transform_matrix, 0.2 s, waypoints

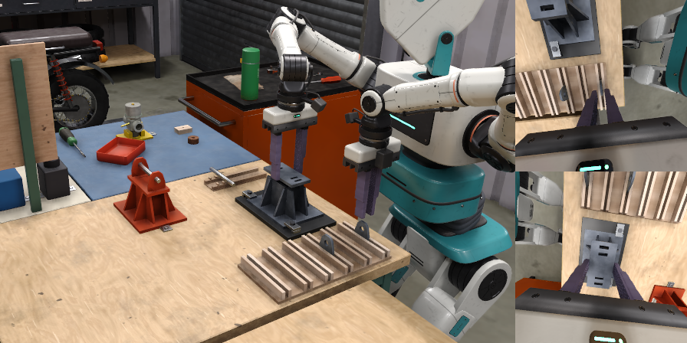R 424 -67 968, 0 0 -100, 99 16 0, 58. L 326 129 942, 0 1 -100, -98 -19 0, 18. Camera 1067 1069 1583, -40 -81 -43, -90 43 4
right matrix: -0.157 0.988 -0.003 0.424 0.988 0.157 0.002 -0.067 0.002 -0.003 -1.000 0.968; gripper: 0.058
left matrix: 0.192 -0.981 0.001 0.326 -0.981 -0.192 0.008 0.129 -0.008 -0.002 -1.000 0.942; gripper: 0.018

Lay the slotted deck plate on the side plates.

right matrix: -0.158 0.987 -0.001 0.424 0.987 0.158 0.004 -0.067 0.004 -0.001 -1.000 0.968; gripper: 0.048
left matrix: 0.186 -0.982 -0.003 0.326 -0.982 -0.186 0.000 0.130 0.000 0.003 -1.000 0.942
